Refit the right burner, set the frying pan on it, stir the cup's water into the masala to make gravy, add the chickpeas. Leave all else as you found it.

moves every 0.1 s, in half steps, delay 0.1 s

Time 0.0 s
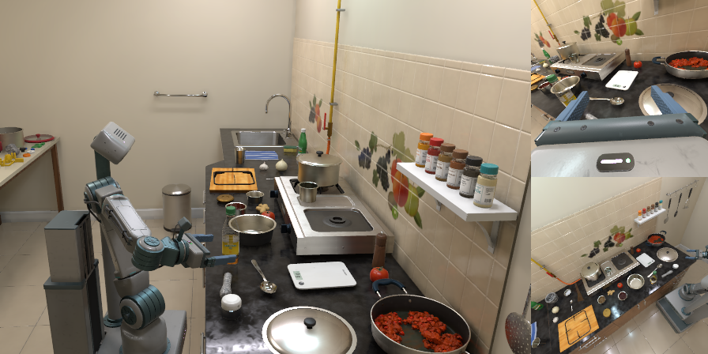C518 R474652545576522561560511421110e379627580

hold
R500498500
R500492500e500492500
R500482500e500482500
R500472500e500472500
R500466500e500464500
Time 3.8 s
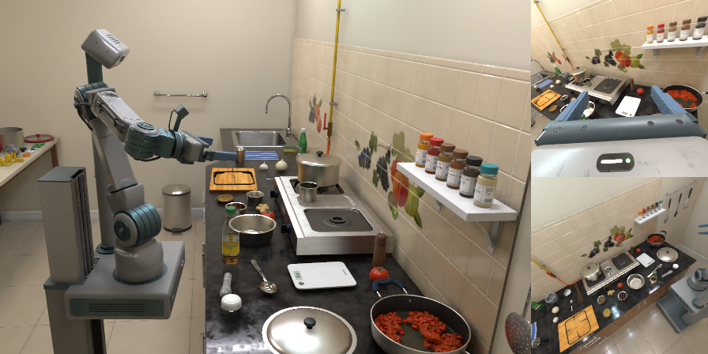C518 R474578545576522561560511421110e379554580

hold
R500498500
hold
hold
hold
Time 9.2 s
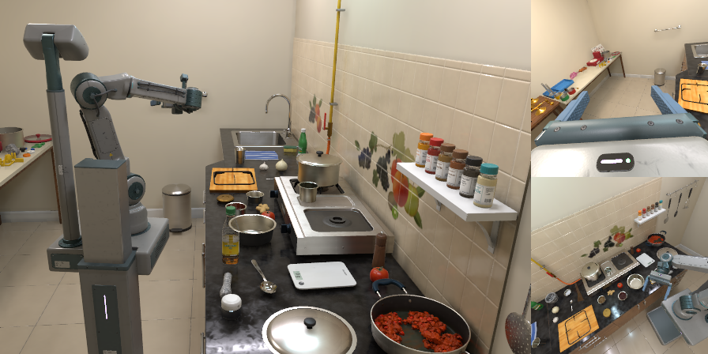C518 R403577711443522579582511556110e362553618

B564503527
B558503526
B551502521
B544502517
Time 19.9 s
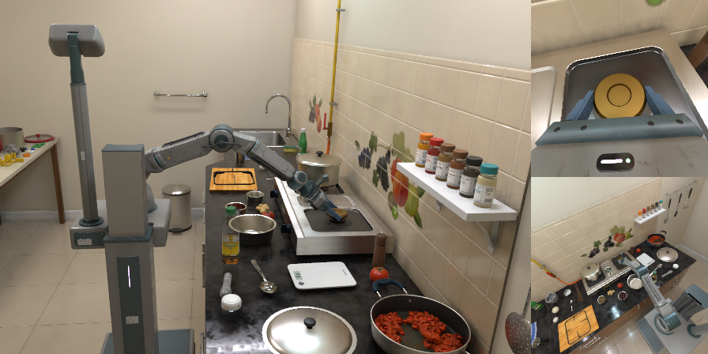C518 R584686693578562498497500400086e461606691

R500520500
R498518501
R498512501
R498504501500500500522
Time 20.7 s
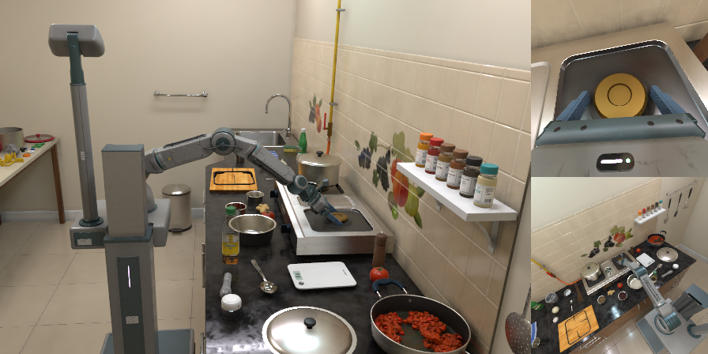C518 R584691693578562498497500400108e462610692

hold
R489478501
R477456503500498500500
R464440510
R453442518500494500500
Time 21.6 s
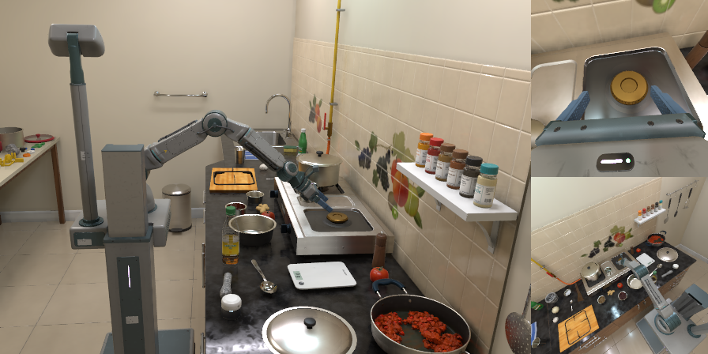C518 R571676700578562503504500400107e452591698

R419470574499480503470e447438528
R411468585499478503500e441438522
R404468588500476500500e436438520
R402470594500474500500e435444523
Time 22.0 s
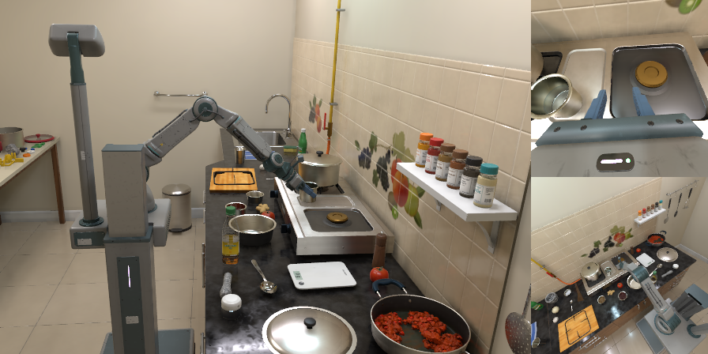C518 R555670714577563513517500401046e441578705

R402470594500472500500
R403472596499472503500
R402478598499472503500
R405482604499472503500
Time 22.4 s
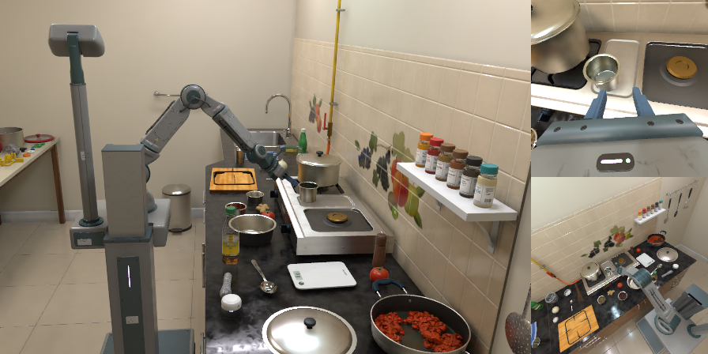C518 R536664733573563527535500406046e428568709

R409488606500470500500
R412490609500468500500
R416498611500468500500
R418500615501466502500
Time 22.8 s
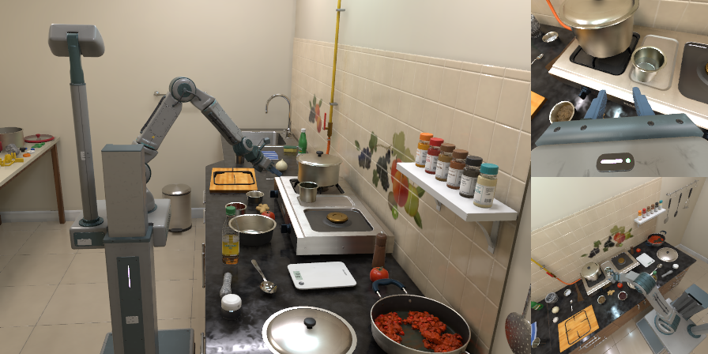C518 R517661754566563541553499415046e418562713

R420508616499464503500e494500510
R423512617498464501500e502506512
R429518618500464500500
R430524622501462502500
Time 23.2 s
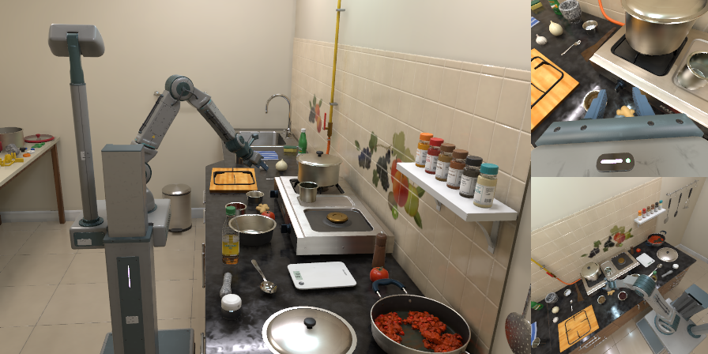C518 R501662778554564555572499430046e416562716

R438528623501460502500
R441532621500460500500
R442536623500460500500
R445538623500460500500
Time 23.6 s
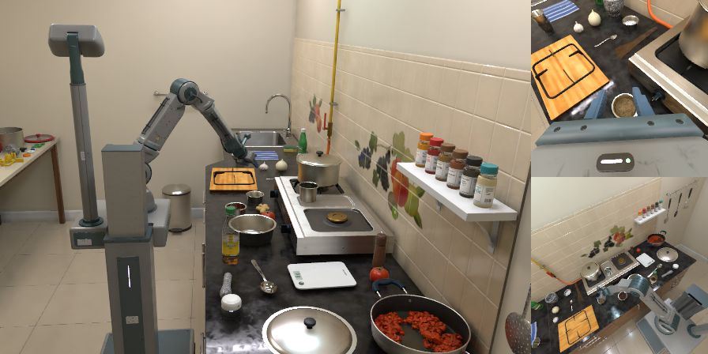C518 R489667802537564567588499452046e421567722

R448538622501460502500e556560534
R449540619501460502500
R449540619501460502500
R446540621500460500500
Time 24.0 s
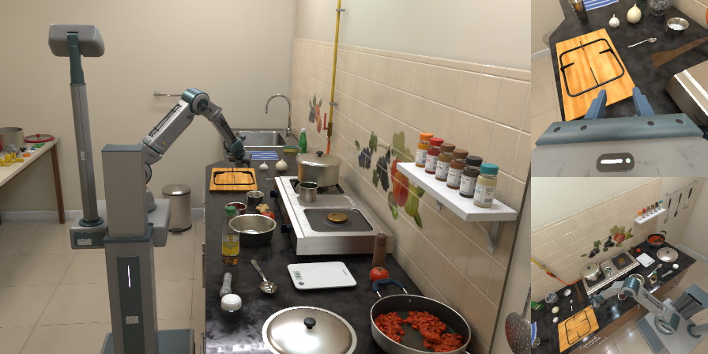C518 R478675827517564575598500478046e431578730

R450538612500462500500
R456534597500466500500
R468524573500476500500
R478516552500484500500
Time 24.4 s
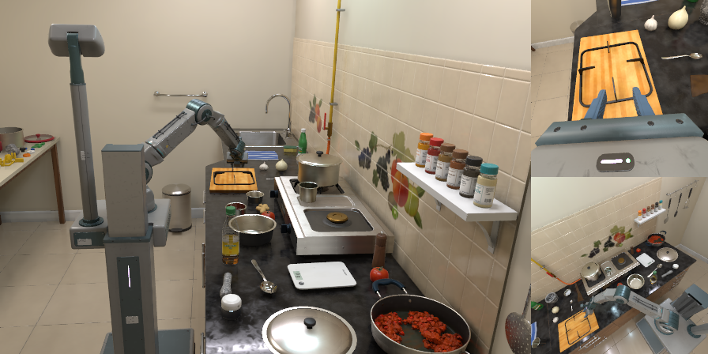C518 R468683850496565576600500505046e431592746

R489506526
hold
hold
hold
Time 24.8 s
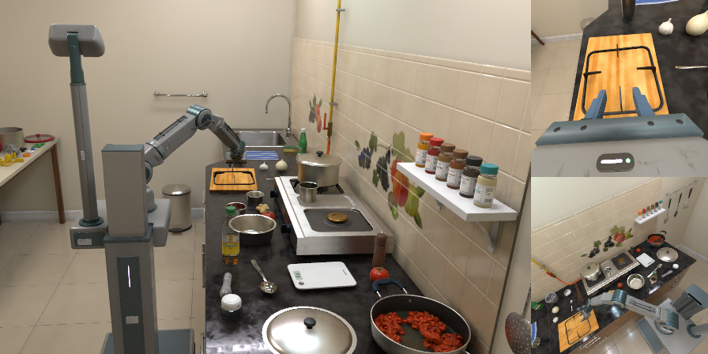C518 R465685857491565576599500512046e429598752

R500500500
R498512505
R497534515
R494560528500498500500
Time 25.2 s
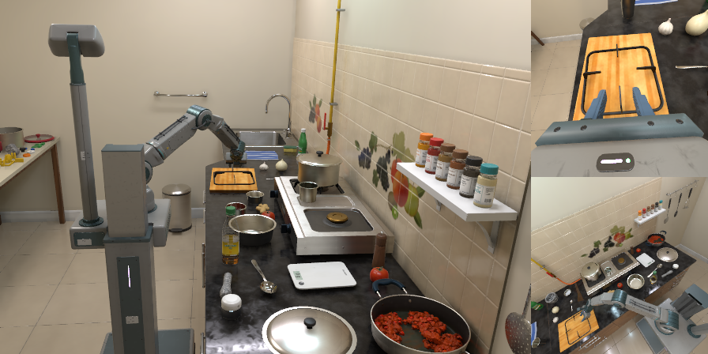C518 R465686857491565576599500512046e430598752

R493578538
R493576535
R493562526
R496546518
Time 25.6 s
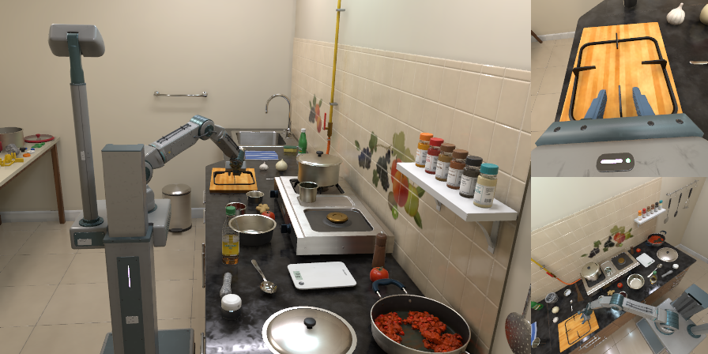C518 R464701864490565576599500513046e431611758

R497538511
R499528507
hold
hold
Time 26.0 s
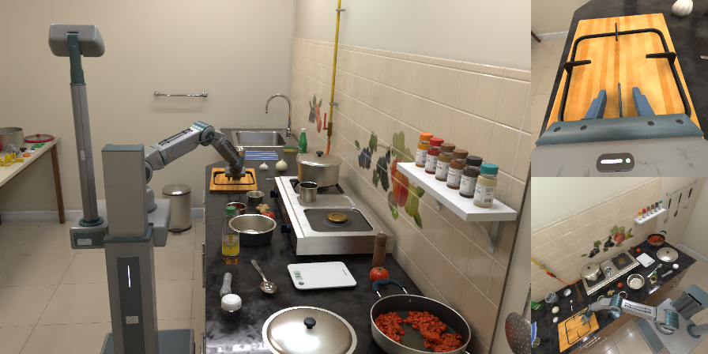C518 R463708867490565576599500513046e432618761

hold
R500500500502500499460
R500500500502500499460
R502500499500500500463
hold
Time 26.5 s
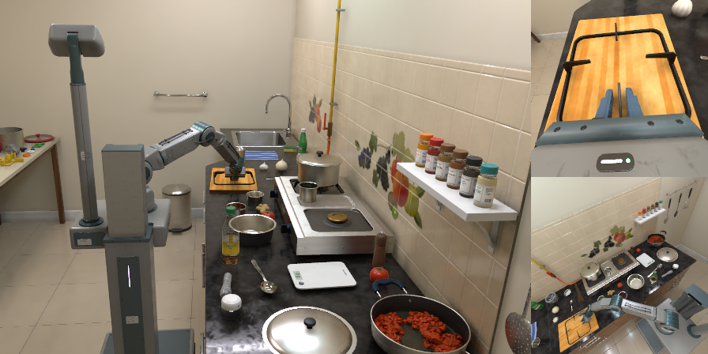C518 R463708867491564576599500512006e432619760

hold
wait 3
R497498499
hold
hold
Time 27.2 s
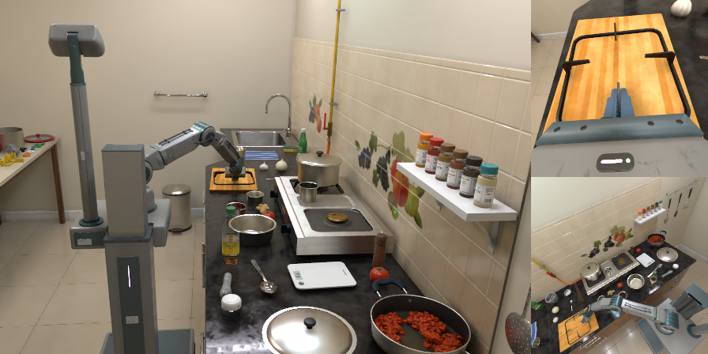C518 R463708867491564576599500512004e432619760

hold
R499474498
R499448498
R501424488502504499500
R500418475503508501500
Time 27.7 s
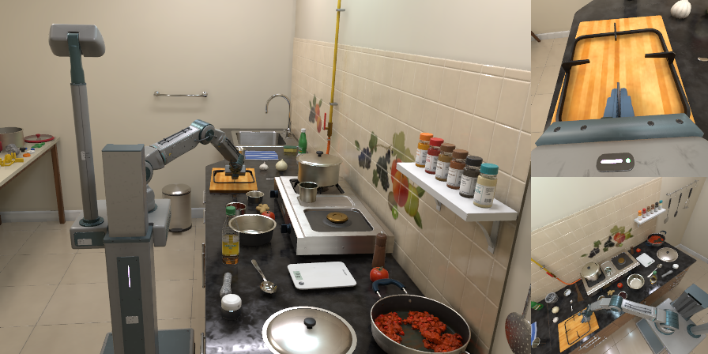C518 R463704866490565575599500513004e431615760

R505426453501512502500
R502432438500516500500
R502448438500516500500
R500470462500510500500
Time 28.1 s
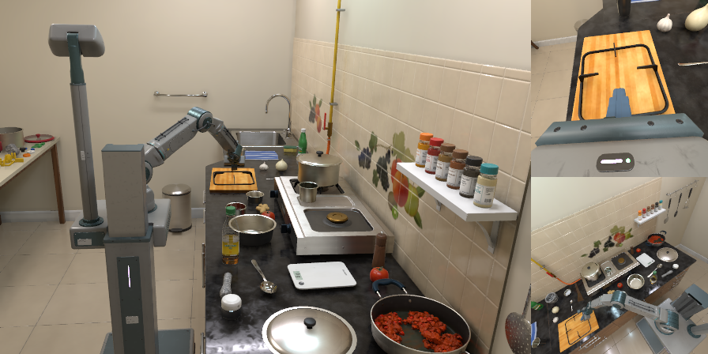C518 R463688858497564577600500505000e430599752

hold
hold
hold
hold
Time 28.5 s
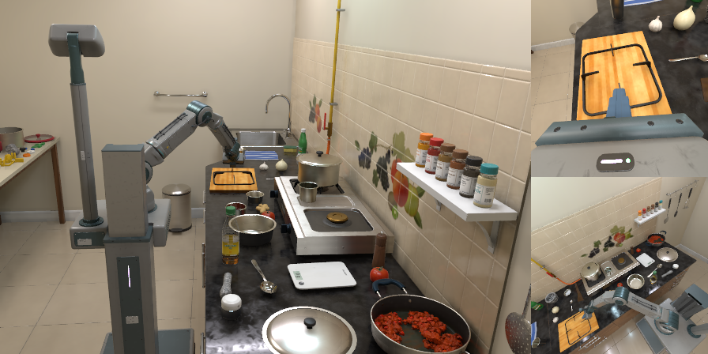C518 R463685854500564577600500500000e430593747

R500516509500496500540
R499534521500492500540
R499556532500488500540
R500564538500488500517
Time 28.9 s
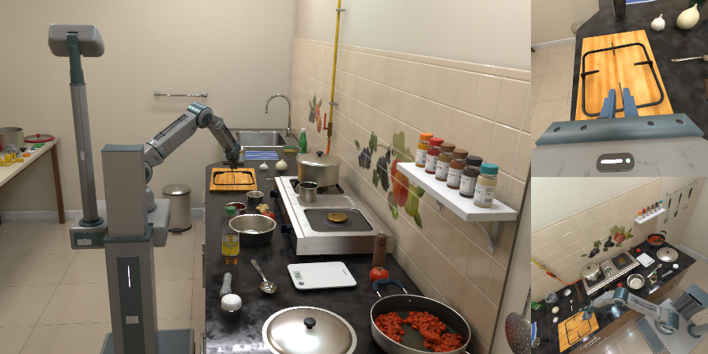C518 R463688855498564577600500503028e431596749

R500564538500488500500
R500556534500490500500
R499546523500492500500
R498538514
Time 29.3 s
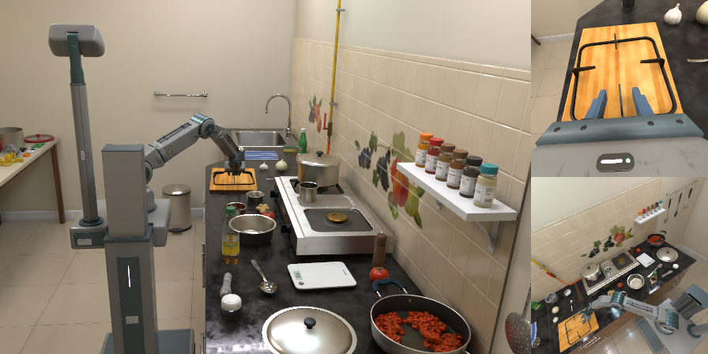C518 R463700863491564576599500511045e432610757

R498530510
R499526507
R498516505
hold
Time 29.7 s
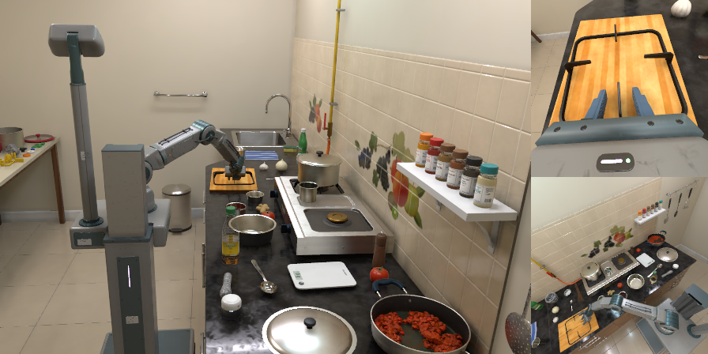C518 R463707865490564576599500513045e433617760

hold
R500498500500500500460
R500500500500500500460
R500500500500500500470
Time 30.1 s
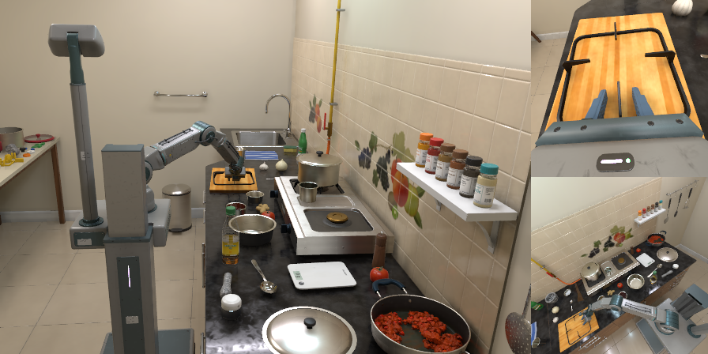C518 R463708866490564576599500513030e433618760

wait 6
R500502500
hold
hold
R500478500
R499452498
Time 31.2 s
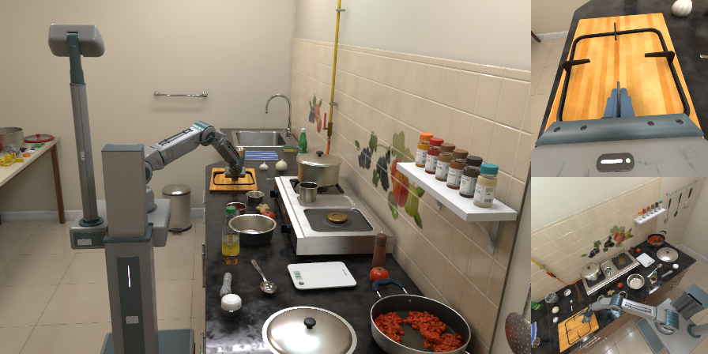C518 R463708866490564576599500513004e433618760

R500424491502502499500
R500416475504506498500
R504418455503512501500
R503426437503516501500
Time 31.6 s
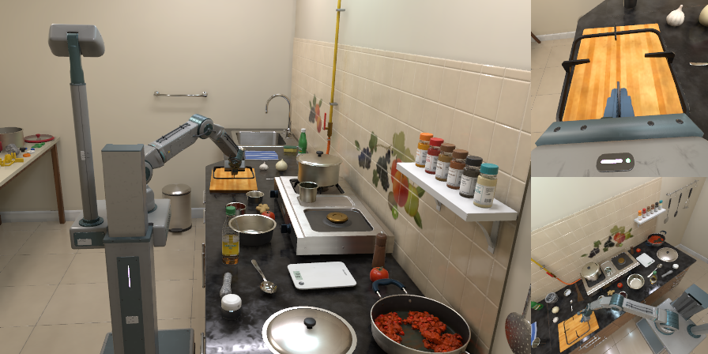C518 R463696863492565576599499511004e430608757

R502432427503520501500
R501434420503522501500
R503430410503524501500
R502428400502526499500
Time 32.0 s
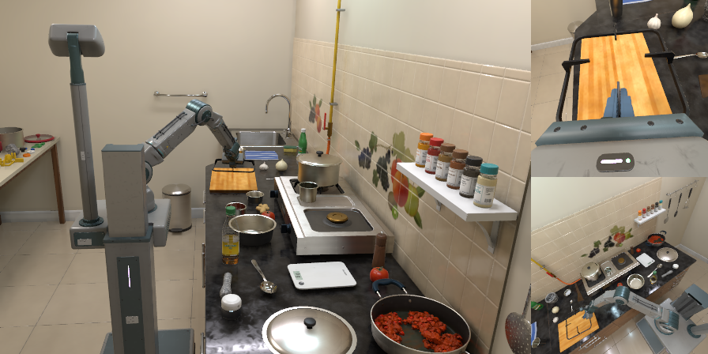C518 R463683849503565576600500497004e430589744

R503428393502528499500
R502430391500528500500
R503430393502530499500
R504430392502532499500
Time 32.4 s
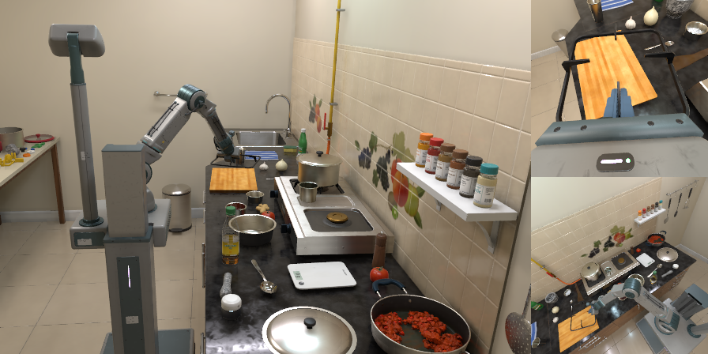C518 R464669828518565574597500477004e423571728

R506428391502532499500
R506430391502530499500
R510432389502530499500
R513434387504532498500
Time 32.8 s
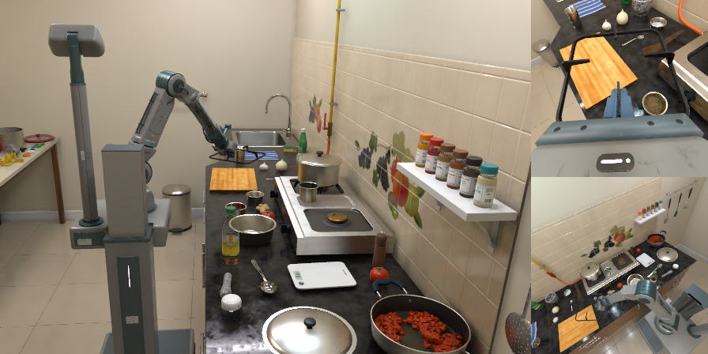C518 R464656806533565568590499456004e405557716

R519438384504532498500
R525442383502532499500
R535448380502532499500
R542454381502532499500
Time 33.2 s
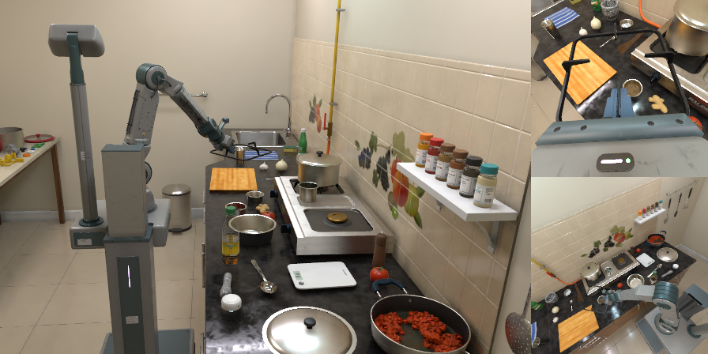C518 R467644783548565559578500438004e389550703

R551464381502532499500
R559472384502532499500
R569482385502530499500
R575490389501528497500
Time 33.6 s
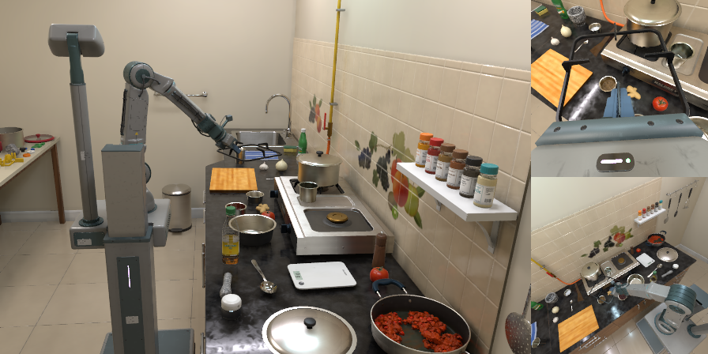C518 R476638759559565547562500422004e380548695

R583500396501526497500
R587510403501524497500
R592522412502522499500
R594528417501520497500e577516509
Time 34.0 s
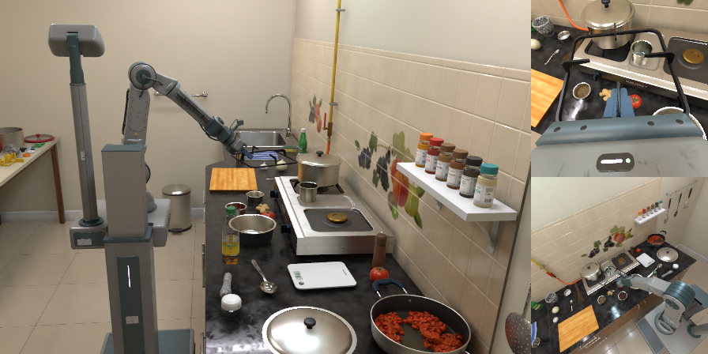C518 R492640738567565536547500412004e386548695

R598536424501518497500
R601542429501516497500
R601548438501514497500
R601552443501514497500
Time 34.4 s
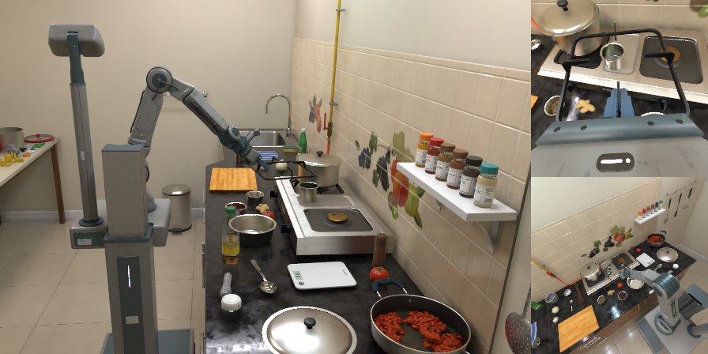C518 R511648722571565527535500406004e403552697

R599552444501514497500
R599552444501514497500
R600552446501512497500
R602554445501512497500
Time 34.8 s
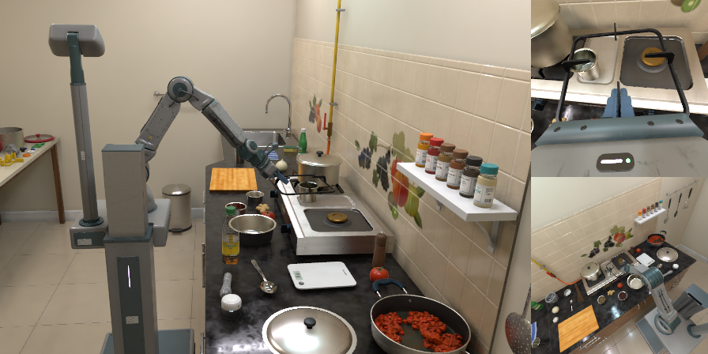C518 R531659710573565519525500403004e422562699

R600554446501512497500e587570484
R600552446501514497500e582574475
R595550448501512497500
R589546454501510497500
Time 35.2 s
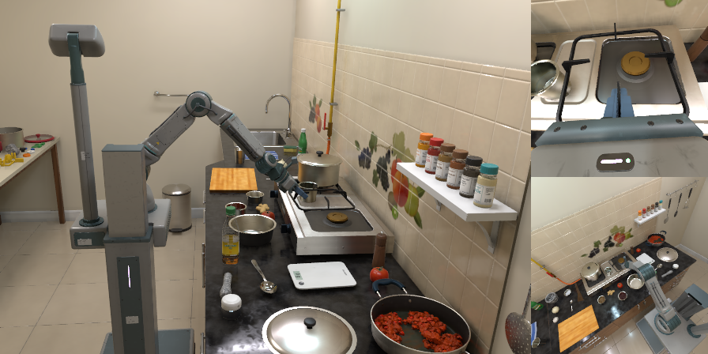C518 R551671699575565512516500401004e440576695

R569534464501508497500
R551520476501506497500
R526506489
hold
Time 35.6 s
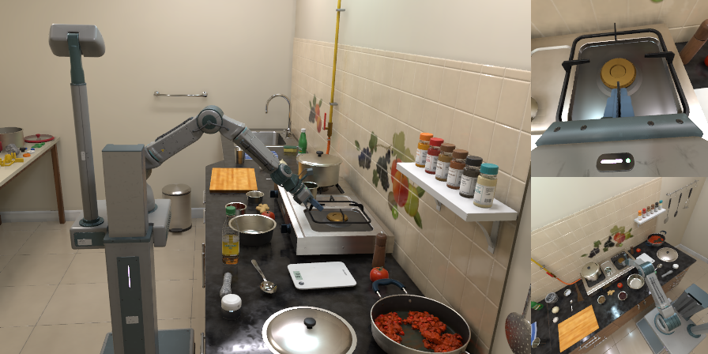C518 R565679690575565507510500400004e450588686

hold
R502494504500500496500
hold
hold
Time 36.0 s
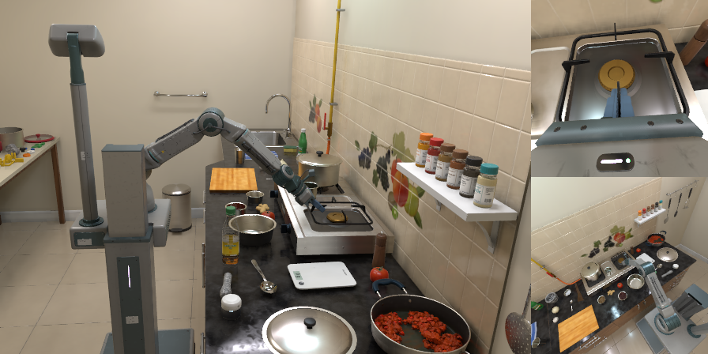C518 R566680690576565507510500400004e451589686

hold
hold
R502494499501500497500
R502492499
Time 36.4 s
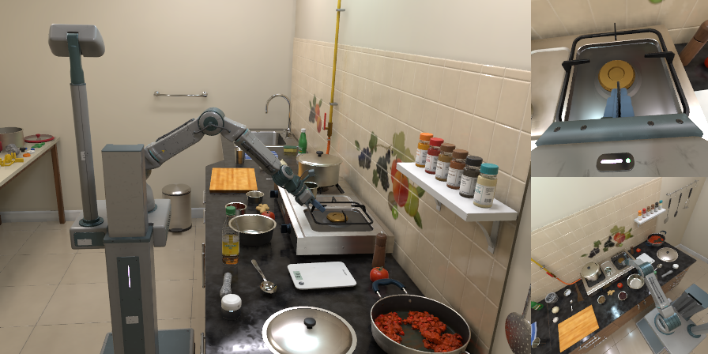C518 R567680690576565507510500400004e451589688

R504492498
hold
hold
hold
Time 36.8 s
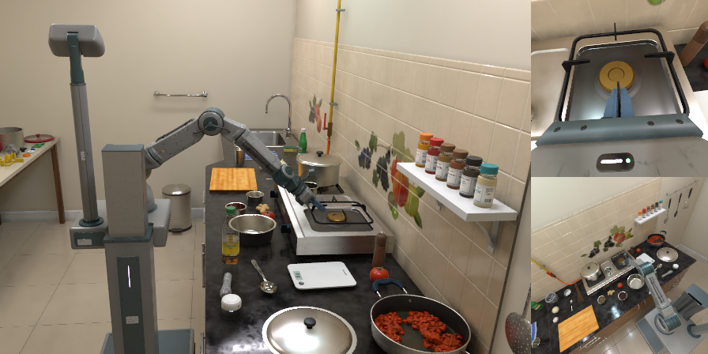C518 R567679690576564507510500400004e451589687

hold
R497510499
R495524498500500496500
R493530499
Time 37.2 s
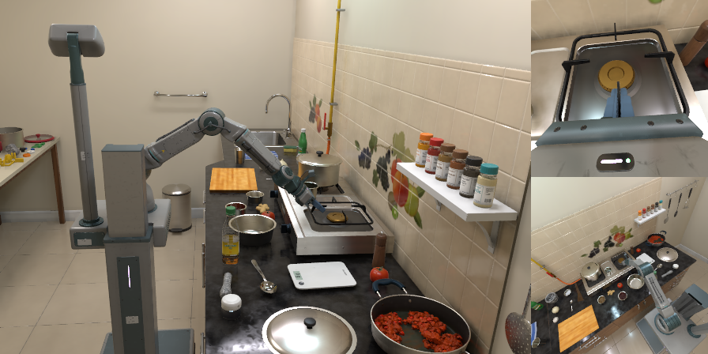C518 R566681690576564508510500400004e451589688

R497524499
R498520496501500497500
R501518497
R501516502
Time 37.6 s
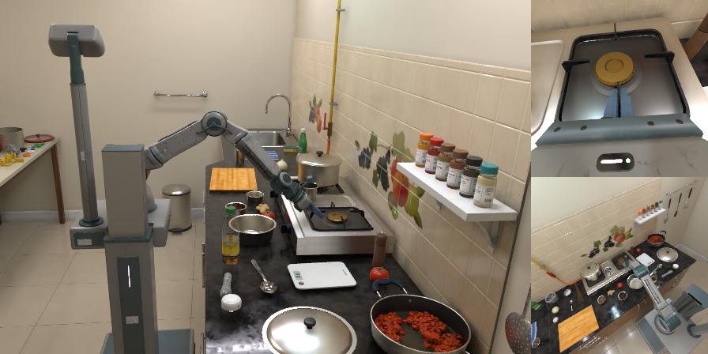C518 R566686690577563508510500400004e453593696

R500514500
R499508498
R500502500500500500531
hold
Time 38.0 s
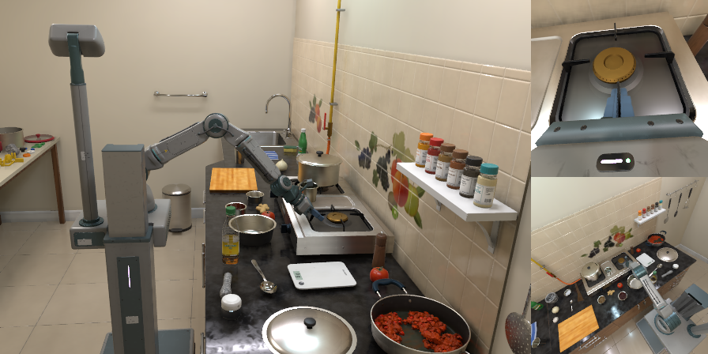C518 R566690690577563508510500400004e455595697

hold
hold
hold
hold
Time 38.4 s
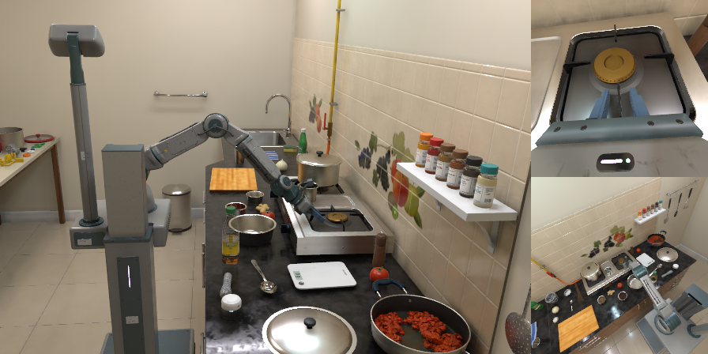C518 R566689690577563508510500400035e455595697

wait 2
R498502501
hold
R498502501
hold
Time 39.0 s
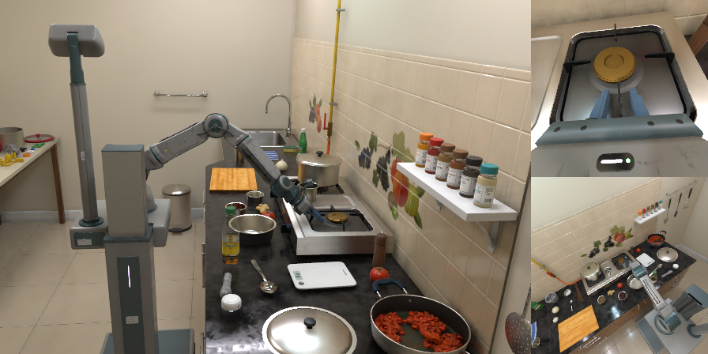C518 R566690690577563508510500400035e455595697

hold
R493476499
R487452498
R473430496500498500500
R460430496498496501500
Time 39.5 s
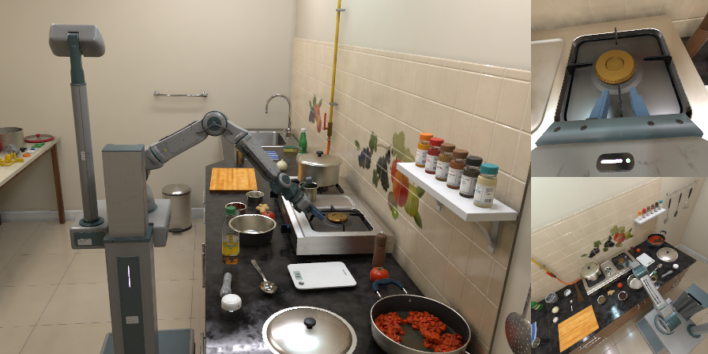C518 R565685690577563508510500400035e453592696

R445428495496496502500
R435430496496494502500e438426471
R426432491497494504500e431426466
R420432490497492504500e423428468
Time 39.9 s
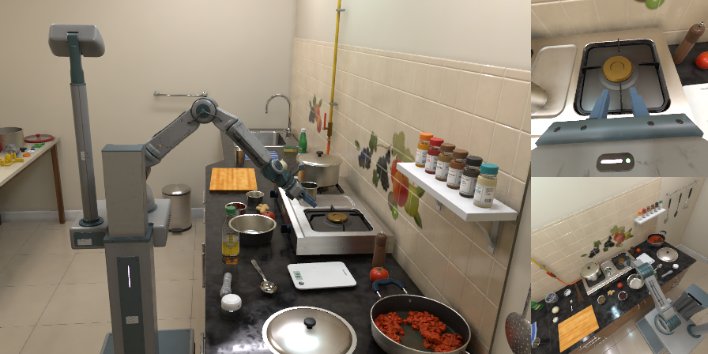C518 R555671689576564509513498401035e442578693

R409426491495492503500e409426468
R399420492495492503500e394426465
R390418487493490504500e384428472
R390418487494490505500
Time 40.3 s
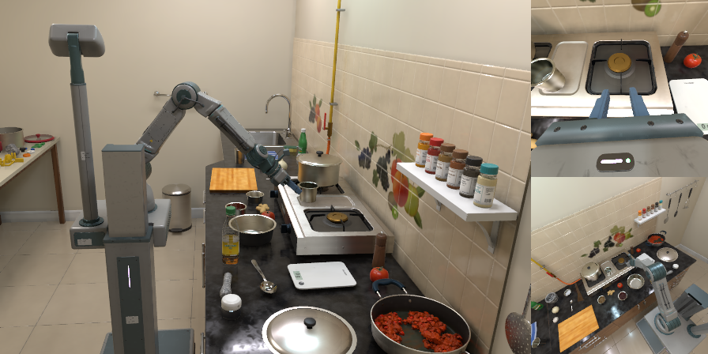C518 R537656687575566510518495402035e424563687

R391420489494490505500
R391422489496490505500
R396426486496490505500
R406432488496492505500
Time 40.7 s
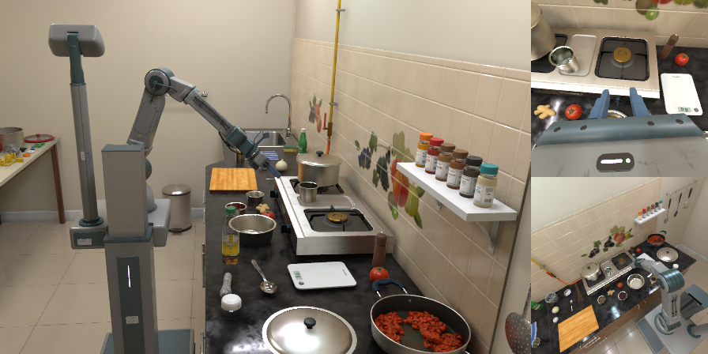C518 R515639685572568513525492403035e400551687

R430448491496494505500
R452464494
R477484494
R493494499
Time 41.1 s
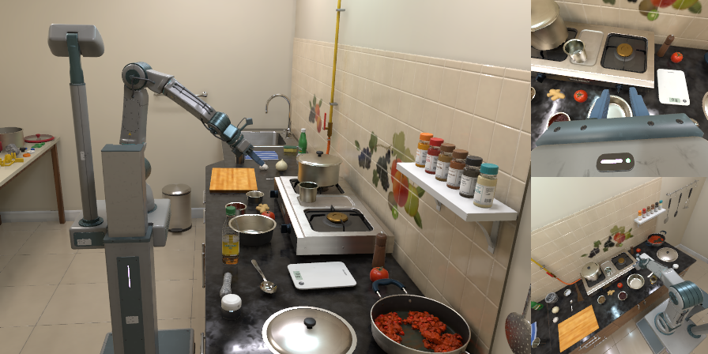C518 R500628683571569514529490405035e381548688

hold
hold
hold
B499500500
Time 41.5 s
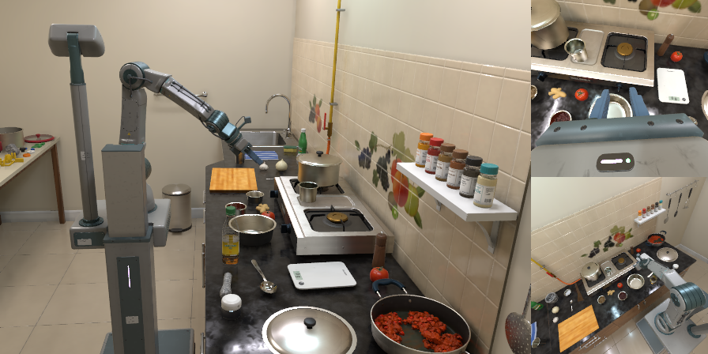C518 R499627683570570514529490405035e380548688

R500500500 B494500500
B488500501
B480500501
B474500501
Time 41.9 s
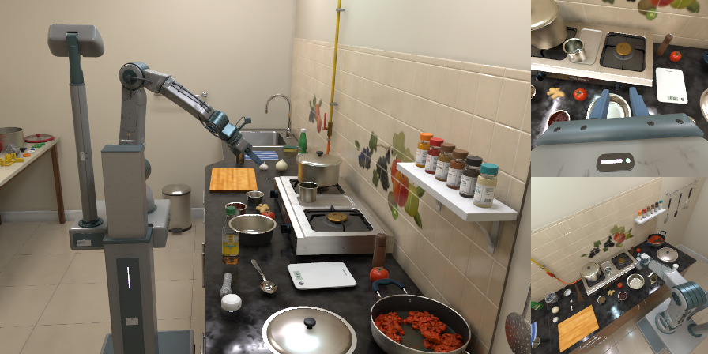C518 R499627680570570514529490405035e380548686

B467500501
B461500502
B455500503
B449500503
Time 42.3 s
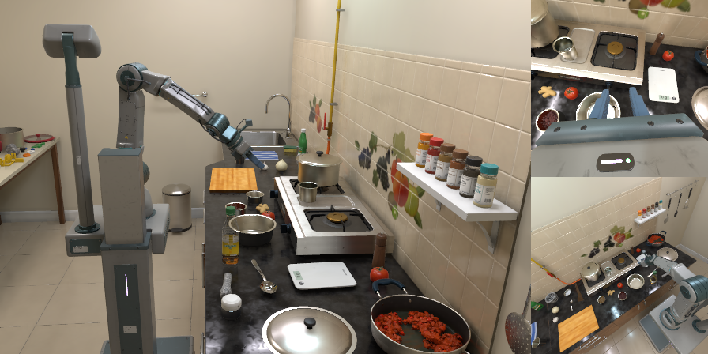C518 R501627667570570514529490405035e381548674

B444500503
B440500503
B436500503
B432500504
